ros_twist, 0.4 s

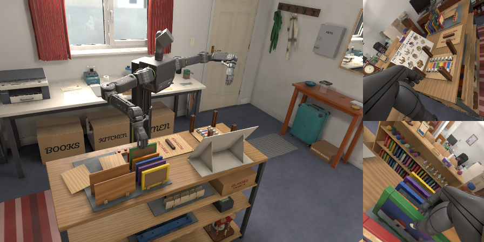R 399 -624 183, 1 0 -100, 89 -45 0, 9, tips 13 27 105, 18 48 106, 3 49 105, -11 48 103, -23 44 92. L 508 343 342, 0 0 -100, -35 94 0, 81, tips 13 10 103, 18 -89 104, 3 -90 105, -11 -90 102, -24 -88 86. Base. Camera 1178 -1653 1079, -41 77 -48, 86 51 9

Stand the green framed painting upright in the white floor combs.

right_twist: {linear: {x: 0.023, y: 0.035, z: 0.197}, angular: {x: 0.00, y: 0.00, z: 0.00}}
right_gripper: {position: 0.000}
right_thumb: {thumb_x: 0.000, thumb_y: 0.000, thumb_z: 0.000}
right_index: {index_x: 0.000, index_y: 0.000, index_z: 0.000}
right_middle: {middle_x: 0.000, middle_y: 0.002, middle_z: 0.003}
right_ring: {ring_x: 0.000, ring_y: 0.000, ring_z: 0.000}
right_little: {little_x: 0.000, little_y: 0.000, little_z: 0.000}
left_twist: {linear: {x: -0.001, y: 0.001, z: 0.000}, angular: {x: 0.00, y: 0.00, z: 0.00}}
left_gripper: {position: 0.081}
left_thumb: {thumb_x: 0.000, thumb_y: 0.000, thumb_z: 0.000}
left_index: {index_x: 0.000, index_y: 0.000, index_z: 0.000}
left_middle: {middle_x: 0.000, middle_y: 0.000, middle_z: 0.000}
left_ring: {ring_x: 0.000, ring_y: 0.000, ring_z: 0.000}
left_little: {little_x: 0.000, little_y: 0.000, little_z: 0.000}
cmd_vel: {linear: {x: 0.000, y: 0.000}, angular: {z: 0.000}}
